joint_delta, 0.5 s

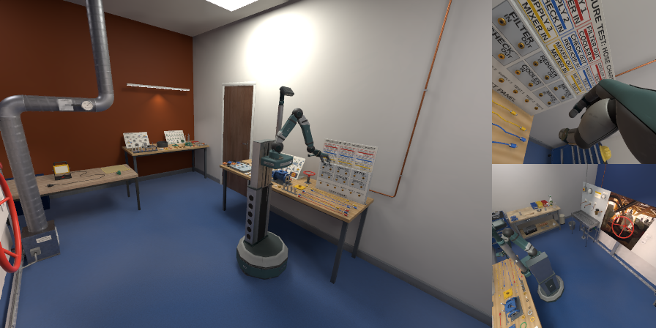R joints -47 20 138 -39 -25, 408 373 1188, 49 15 -86, 34 87 35, 13, tips 15 27 124, 16 66 125, 6 44 74. Torso joints 857. Base. Camera 1112 -1574 1711, -65 71 -28, 73 68 5

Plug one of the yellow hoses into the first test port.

R496499501500501499t500500500i499500500m500500500 B538498443
